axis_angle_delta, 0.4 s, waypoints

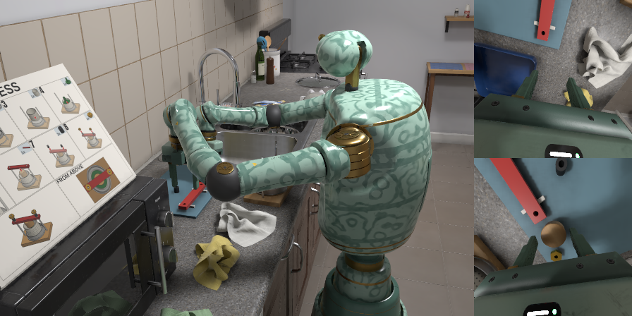R 560 -75 50, 6 16 -98, 93 -37 0, 64. L 527 193 140, 1 1 -100, -100 5 -1, 57. Base. Camera 59 1314 726, 24 -89 -39, -97 -25 -4

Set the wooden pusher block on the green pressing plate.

right position: 0.0 0.0 -0.7; rotation: -0.06 -0.95 -0.29 0.4; gripper: 6.1
left position: 0.0 0.0 0.0; rotation: -0.23 0.04 -0.97 0.2
base: 0.1 0.0 0.0
